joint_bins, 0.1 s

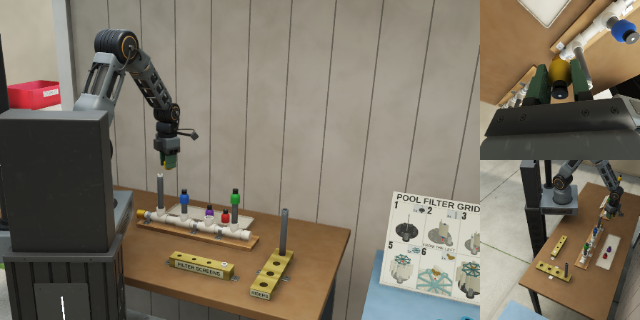R joints 29 23 118 0 39 -150, 408 -192 223, 1 -1 -100, -86 -51 0, 31. Torso joints 590. Base. Camera -1204 -368 774, 95 -5 -31, -4 -100 3

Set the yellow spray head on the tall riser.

129 119 137 128 128 115 74 128 128 128 128
